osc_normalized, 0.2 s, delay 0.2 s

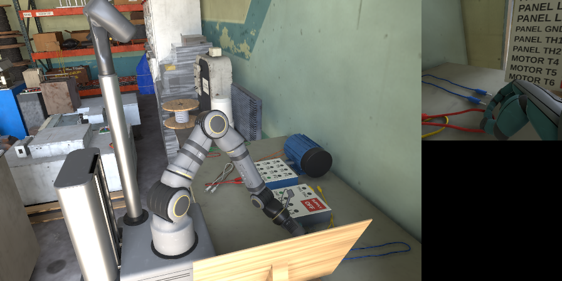R 508 -60 36, 69 -2 -73, -4 -100 0, 0, tips 16 29 91, 16 40 92, 5 38 53. Base. Camera 42 -734 764, 19 89 -41, 97 -23 -6

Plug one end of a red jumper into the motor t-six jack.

[-0.072, -0.004, -0.058, 0.004, -0.013, -0.048, 1.00, 0.000, 0.000, 0.000, 0.000, 0.000, 0.000, 0.000, 0.000, 0.000, 0.000, 0.000, 0.000]
